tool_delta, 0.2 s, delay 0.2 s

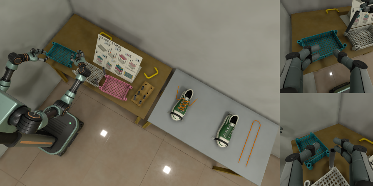R -397 1394 733, -44 36 82, 88 -1 48, 34, tips 0 -26 145, 12 25 147, -12 27 148. L -641 1417 720, 59 64 49, 64 0 -77, 34, tips 0 26 145, 12 -25 146, -12 -25 147. Base. Camera 1607, 9 96 28, 100 -9 0

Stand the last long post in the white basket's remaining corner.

R478535419477501509501t500500500i500500500m500499499 L499501497500500500499t500500500i500500500m500500500 B500500500
